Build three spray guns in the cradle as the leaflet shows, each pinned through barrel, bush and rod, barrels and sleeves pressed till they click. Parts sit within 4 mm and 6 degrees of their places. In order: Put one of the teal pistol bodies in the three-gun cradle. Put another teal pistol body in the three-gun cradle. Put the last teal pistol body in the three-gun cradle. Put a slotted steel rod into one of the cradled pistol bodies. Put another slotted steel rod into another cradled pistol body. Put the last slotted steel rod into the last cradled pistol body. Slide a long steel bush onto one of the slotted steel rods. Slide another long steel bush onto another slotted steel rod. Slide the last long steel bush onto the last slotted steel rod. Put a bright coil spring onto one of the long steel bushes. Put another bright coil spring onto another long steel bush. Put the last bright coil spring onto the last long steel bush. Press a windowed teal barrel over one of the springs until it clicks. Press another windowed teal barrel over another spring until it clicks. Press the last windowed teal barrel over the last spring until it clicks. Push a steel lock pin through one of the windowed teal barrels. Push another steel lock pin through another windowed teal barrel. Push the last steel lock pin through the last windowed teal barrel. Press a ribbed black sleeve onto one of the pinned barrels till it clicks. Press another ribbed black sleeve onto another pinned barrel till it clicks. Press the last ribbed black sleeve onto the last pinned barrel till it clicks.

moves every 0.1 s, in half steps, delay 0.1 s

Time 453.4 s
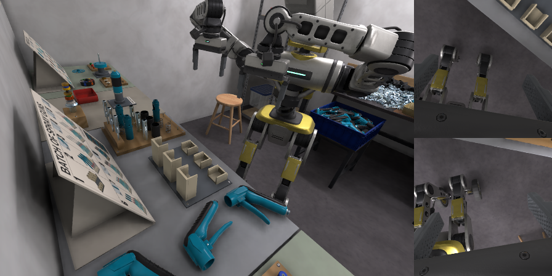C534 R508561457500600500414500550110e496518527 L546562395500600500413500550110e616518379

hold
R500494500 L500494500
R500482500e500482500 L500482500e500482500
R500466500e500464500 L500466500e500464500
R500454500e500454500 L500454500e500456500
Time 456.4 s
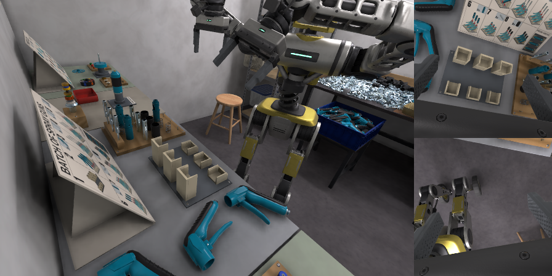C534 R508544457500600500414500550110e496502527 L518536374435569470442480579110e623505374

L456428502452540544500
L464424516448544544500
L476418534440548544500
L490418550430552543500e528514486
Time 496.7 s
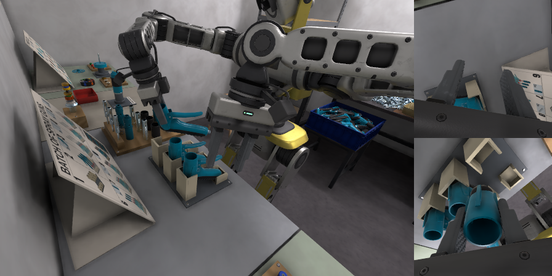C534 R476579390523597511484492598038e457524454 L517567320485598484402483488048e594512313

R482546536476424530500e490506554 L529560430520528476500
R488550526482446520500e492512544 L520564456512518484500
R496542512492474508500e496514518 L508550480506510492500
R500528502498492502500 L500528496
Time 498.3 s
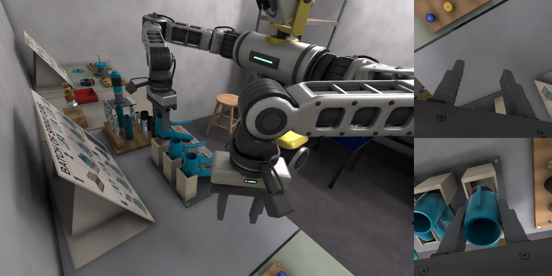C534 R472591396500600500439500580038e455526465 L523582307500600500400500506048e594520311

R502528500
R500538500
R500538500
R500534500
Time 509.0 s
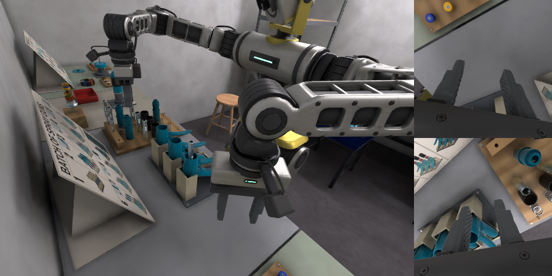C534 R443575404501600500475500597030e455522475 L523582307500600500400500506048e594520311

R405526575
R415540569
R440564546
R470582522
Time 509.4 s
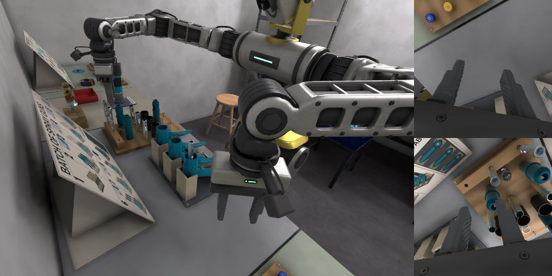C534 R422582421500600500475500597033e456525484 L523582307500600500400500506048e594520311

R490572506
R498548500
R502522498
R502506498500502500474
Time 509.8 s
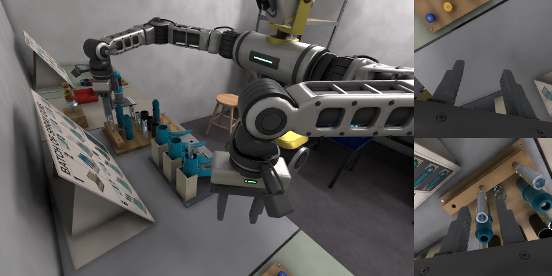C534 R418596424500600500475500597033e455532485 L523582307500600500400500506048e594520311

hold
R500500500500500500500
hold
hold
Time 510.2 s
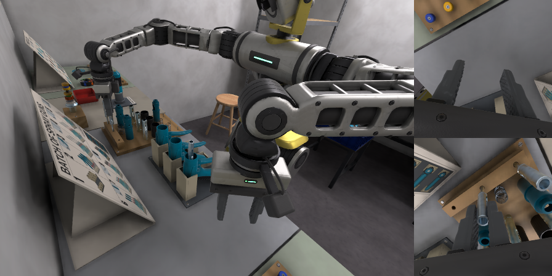C534 R418597424500600500475500597013e455532485 L523582307500600500400500506048e594520311

hold
R500486500
R500470500
R500456500
R504444498
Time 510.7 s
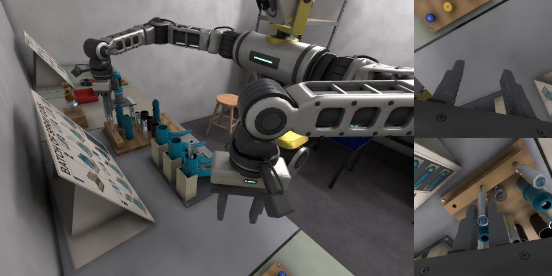C534 R418594424500600500475500597013e455531485 L522582307500600500400500506048e594520311

R516428490e504466500
R534416476
R562428458
R584450443
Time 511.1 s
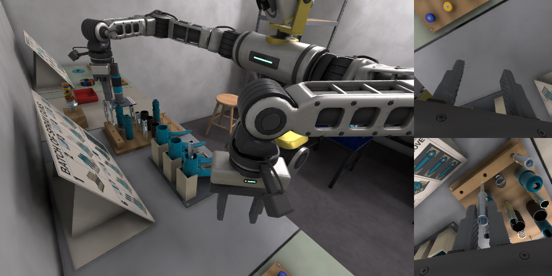C534 R422579421500600500475500597013e456524485 L522582307500600500400500506048e594520311

R593462435
R595466433
R595468435e502474454
R595468435e506468448
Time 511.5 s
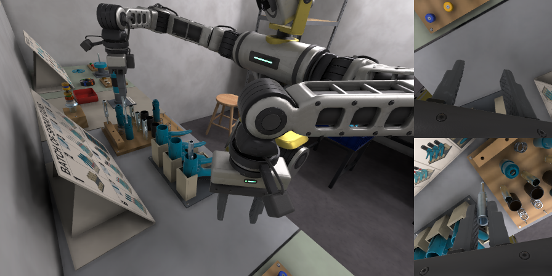C534 R441569408499600500475500597013e456519478 L523582307500600500400500506048e594520311

R595468435e508470440
R595468435e511472434
R595466433e515474430
R593468435e521472426
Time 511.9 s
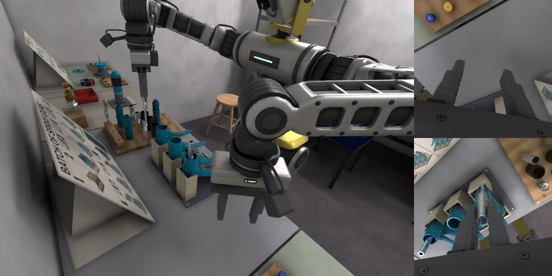C534 R463562394500600500475499597013e458513465 L522582307500600500400500506048e594520311

R590480439e525476428
R580494445e525484436
R552510466
R522522484
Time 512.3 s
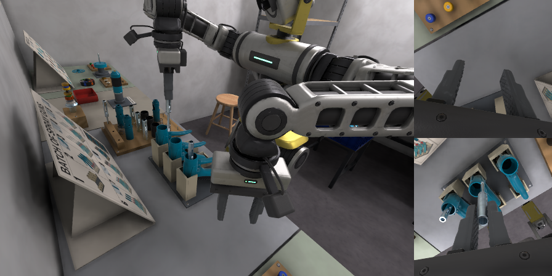C534 R482558380500600501475499597013e463508449 L523582307500600500400500506048e594520311

R504518496
R500506500
hold
hold
hold
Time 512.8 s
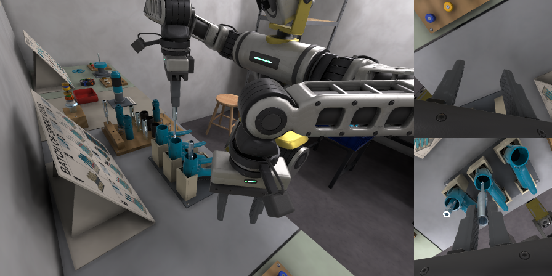C534 R485561378500600500475500597013e464509447 L523582307500600500400500506048e594520311

hold
R500516500500500498500
R500532500502500496500
R500554500
R500568500
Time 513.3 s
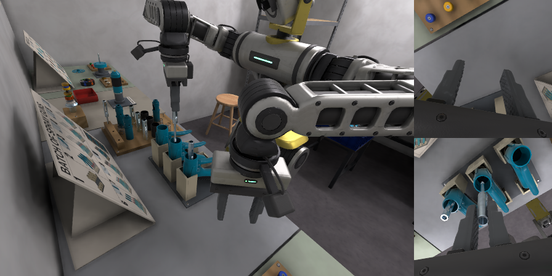C534 R485566378502600501475500597013e463511447 L523582307500600500400500506048e594520311

R502562500
R500546500
R500536500
R500534500
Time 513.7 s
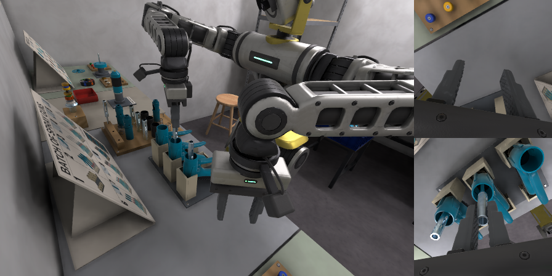C534 R485578378502600501475499597013e461517446 L523582307500600500400500506048e594520311

R500532500
R500528500
R500516500
hold
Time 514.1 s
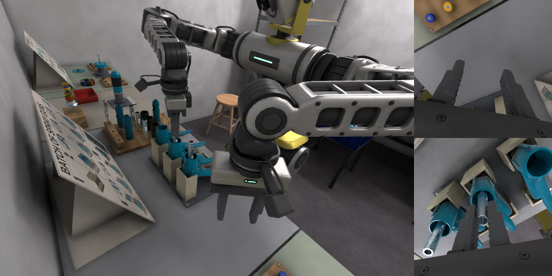C534 R485585378502600501475499597013e461520445 L523582307500600500400500506048e594520311

hold
R500500500500500500517
hold
hold
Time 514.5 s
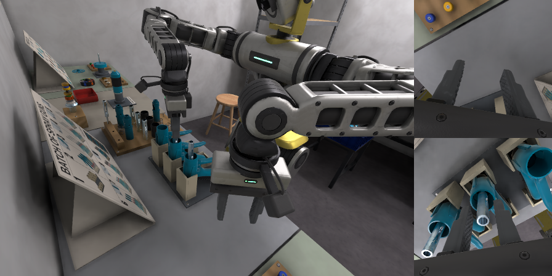C534 R485585378502600501475499597030e461521445 L523582307500600500400500506048e594520311

hold
R500498500
R500484500
R498466502
R492438508
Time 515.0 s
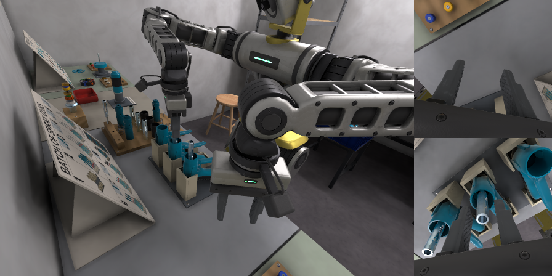C534 R485584378502600501475500597030e461520445 L522582307500600500400500506048e594520311

R478418516e502456528
R448442540
R418478563
R405504573
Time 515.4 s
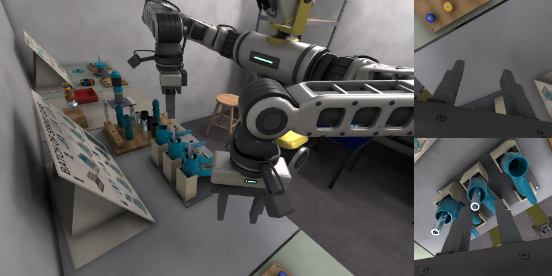C534 R480570383501600501475500597030e460514452 L523582307500600500400500506048e594520311

R405514575500498500500
R405518575
R405518575e495518574
R405516575500500502500e501512568
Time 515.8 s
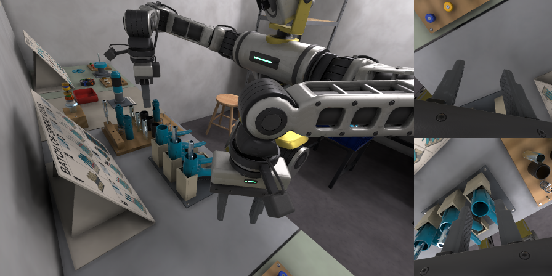C534 R458572399502600500475500597030e456518471 L523582307500600500400500506048e594520311

R405516573
R403516573
R403516575
R405516575
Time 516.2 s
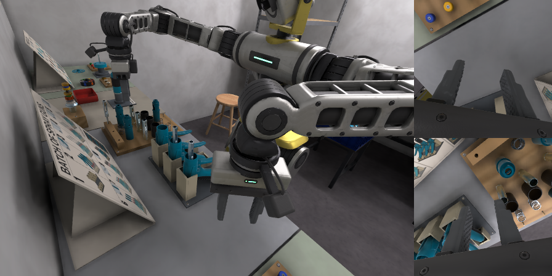C534 R437576415501600500475500597030e456522484 L523582307500600500400500506048e594520311

R407518573500500502503
R407526571
R415538565e500512506
R442562544
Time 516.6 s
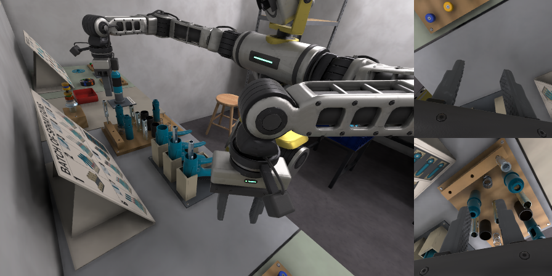C534 R416580431501600500475500597033e457526490 L523582307500600500400500506048e594520311

R472578522500500502500
R490568506
R498544500
R500522498
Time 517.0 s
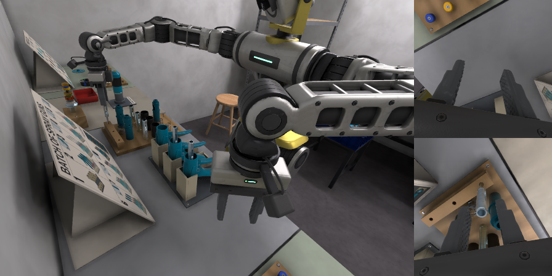C534 R408593438501600500475500597033e456531490 L523582307500600500400500506048e594520311

R500506498500500500474
hold
hold
R502500500
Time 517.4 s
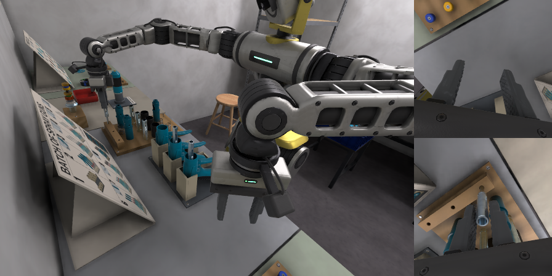C534 R408597438501600500475500597013e456532490 L523582307500600500400500506048e594520311

hold
hold
hold
hold
R500486500
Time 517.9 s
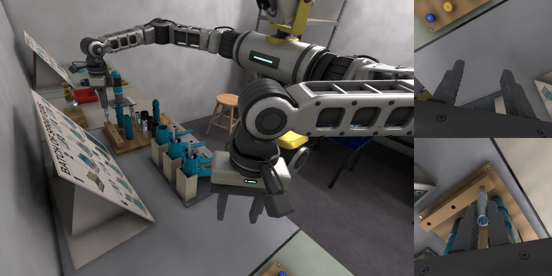C534 R408597438500600500475500597013e456532490 L523582307500600500400500506048e594520311

R500470500
R500456500
R500446500
R506426498
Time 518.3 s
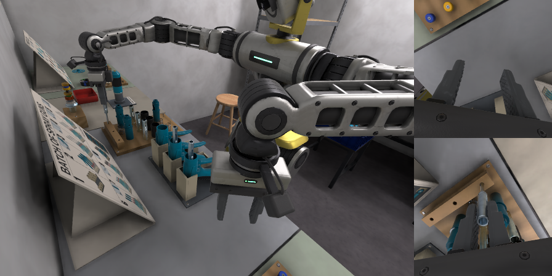C534 R408592438500600500475500597013e456530490 L523582307500600500400500506048e594520311

R516408490
R544416472
R572438451e506466500
R588458441
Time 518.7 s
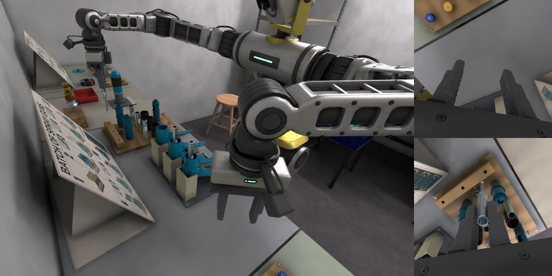C534 R410576436500600500475500597013e457524491 L522582307500600500400500506048e594520311

R596470437
R598476437
R598476437
R597476435
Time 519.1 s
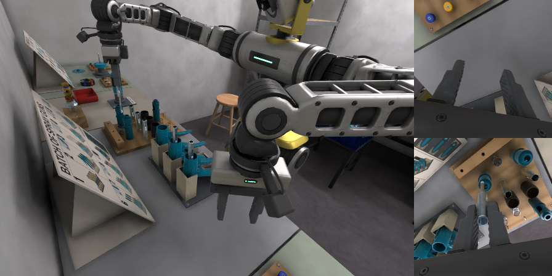C534 R430567423500600500475500597013e458519489 L523582307500600500400500506048e594520311

R597476435
R596476437e502470450
R596476437e504468444
R592482439e506472440
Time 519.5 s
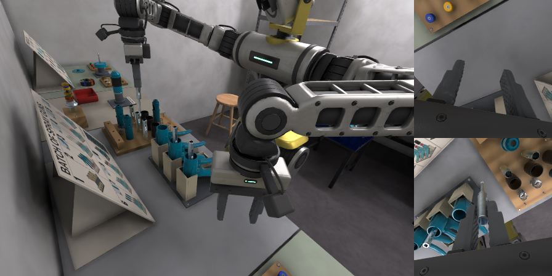C534 R454561408500600500475500597013e457514479 L522582307500600500400500506048e594520311

R580490447
R554506466
R526516482
R508514494
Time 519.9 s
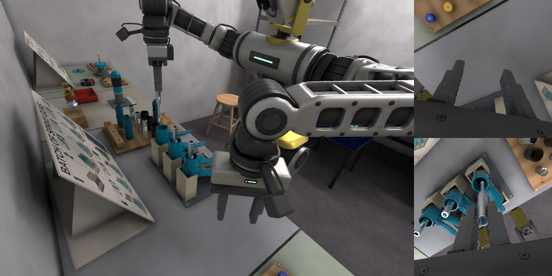C534 R471559397500600500475500597013e459510468 L523582307500600500400500506048e594520311

R502506498
hold
hold
R498514500502500498500
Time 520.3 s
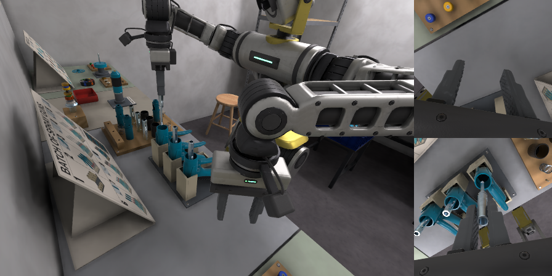C534 R472561396501600500475500597013e458511467 L523582307500600500400500506048e594520311

R498532500502500496500
R498554500
R500568502500500498500
R500560500
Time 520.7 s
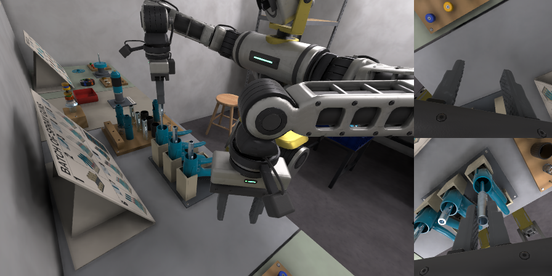C534 R472570396502600501475500597013e457514466 L523582307500600500400500506048e594520311

R500544500
R500536500
R500534500
R500532500e498510498
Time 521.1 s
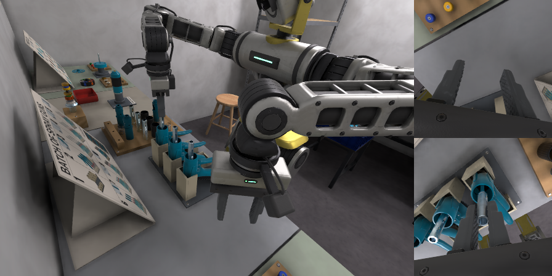C534 R472579396503600501475500597013e456519466 L523582307500600500400500506048e594520311

R500528500e500504494
R500516500
hold
hold
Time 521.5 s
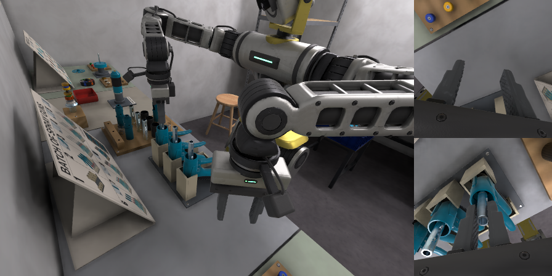C534 R472585396503600501475500597013e456521465 L523582307500600500400500506048e594520311

hold
R500500500500500500517
hold
hold
hold
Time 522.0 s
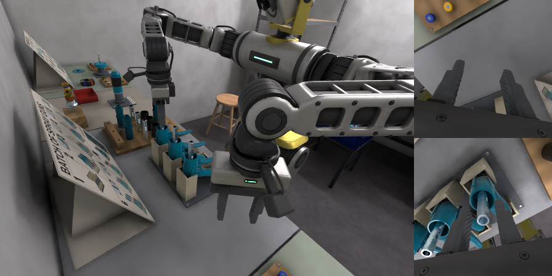C534 R472585396503600501475500597030e456521465 L523582307500600500400500506048e594520311

R500492500
R500476500
R496452504500502500500
R490426512500504500500
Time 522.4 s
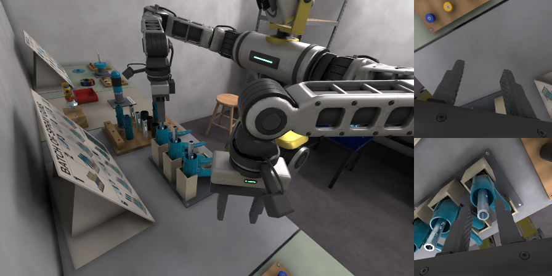C534 R472581396503600501475500597030e456520466 L523582307500600500400500506048e594520311

R474442532500512502500
R452500560500524502500
R439548580502530502503
R435568583500532502500e503532584
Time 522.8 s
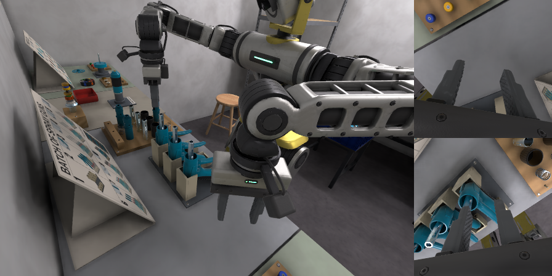C534 R464575406502600500488500599030e456517475 L523582307500600500400500506048e594520311

R441574576500530502500
R445578572500528502500
R456586556500522502500
R474590534500512502500
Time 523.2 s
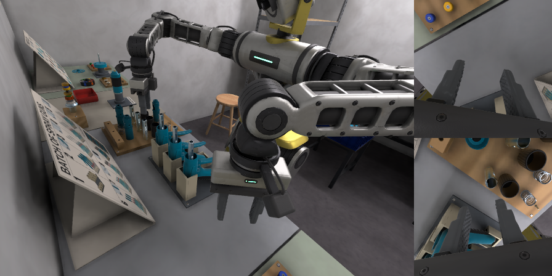C534 R451592422501600500510500599033e457525492 L523582307500600500400500506048e594520311

R488580514502506502500
R496556502
R500532500500500500500
hold
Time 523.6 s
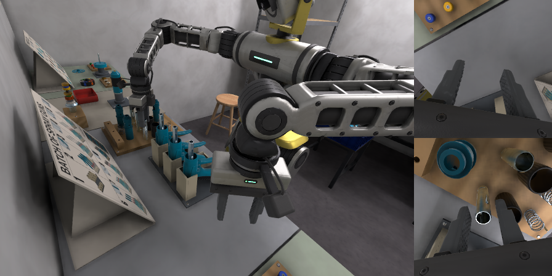C534 R449607425500600501514499599033e457532494 L523582307500600500400500505048e594520311

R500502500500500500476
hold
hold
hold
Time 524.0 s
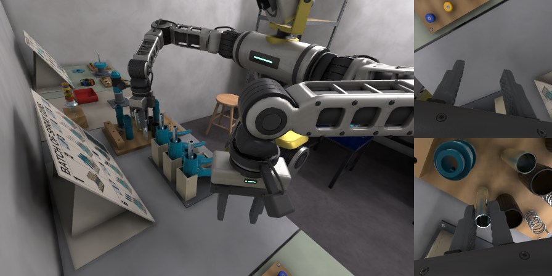C534 R449608425500600501514499599018e457533493 L523582307500600500400500506048e594520311

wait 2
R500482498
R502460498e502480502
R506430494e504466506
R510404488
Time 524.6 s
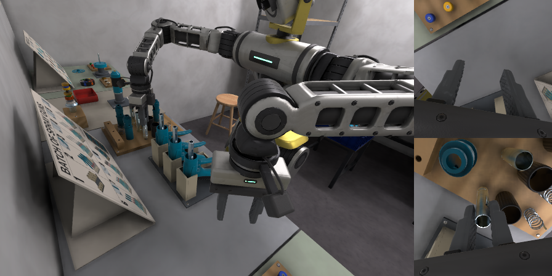C534 R449604425500600500514500599018e457531494 L522582307500600500400500506048e594520311

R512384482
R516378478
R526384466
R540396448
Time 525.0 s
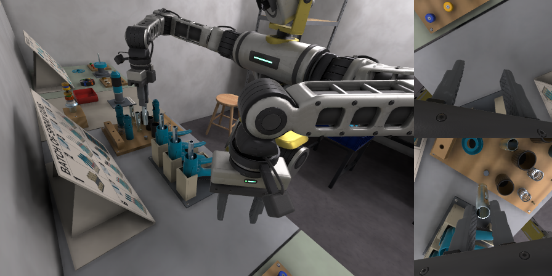C534 R452580421500600500514500599019e458522493 L523582307500600500400500506048e594520311

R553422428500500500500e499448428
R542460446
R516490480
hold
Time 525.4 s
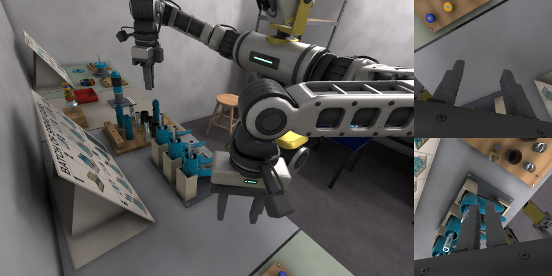C534 R461563410500600500514500599008e458513481 L523582307500600500400500506048e594520311

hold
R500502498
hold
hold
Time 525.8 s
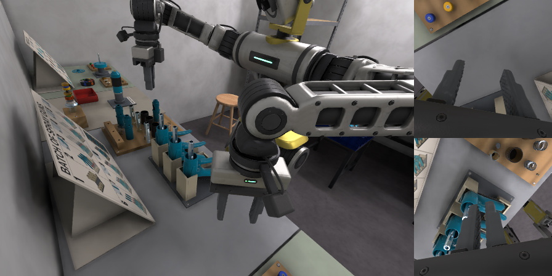C534 R462563409500600500514500599008e458513481 L523582307500600500400500506048e594520311

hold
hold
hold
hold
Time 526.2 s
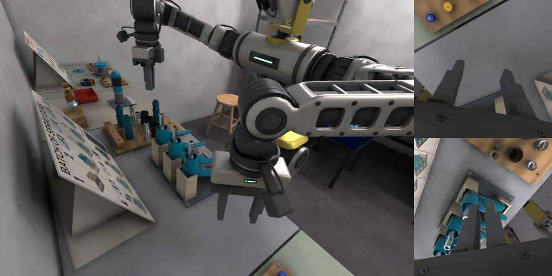C534 R461563409500600500514500599008e458513480 L523582307500600500400500506048e594520311

hold
hold
R498510504500500500506
R492526510500500500509
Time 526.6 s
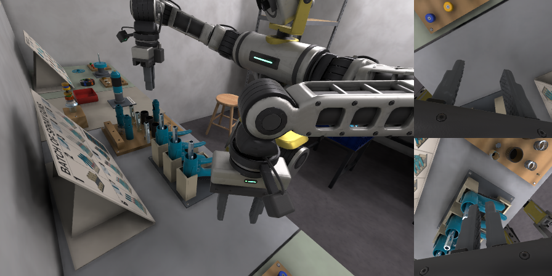C534 R461563409500600500514500599008e458513480 L523582307500600500400500506048e594520311

R486550518500498500500
R480570526500498500509
R476586530500498500500
R474594532500496500507
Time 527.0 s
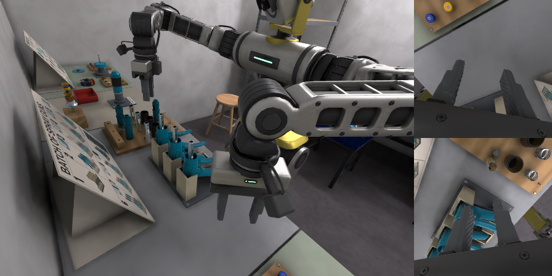C534 R458576413500600500513500599026e457518484 L523582307500600500400500506048e594520311

R474590530e500532528
R480578526500498500500
R488556516
R494534508
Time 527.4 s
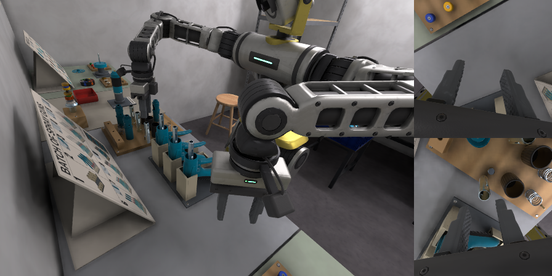C534 R453594419500600501511499599033e457526490 L523582307500600500400500506048e594521311

R496516502
hold
hold
hold
R502508498498500500500
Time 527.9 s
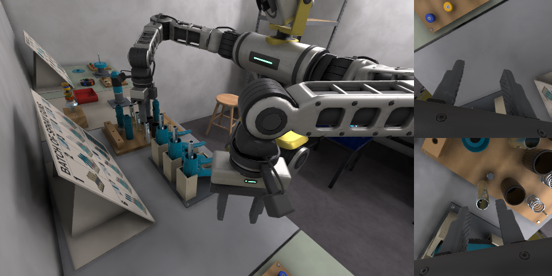C534 R452598420500600500511500599033e456528490 L523582307500600500400500506048e594521311

R502520498
R500534500
R500544500
R500538500
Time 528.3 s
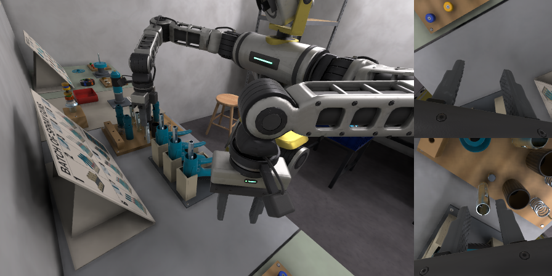C534 R453603420500600500511500599033e456530490 L523582307500600500400500506048e594521311

R500526500
R500512500
hold
R500500500
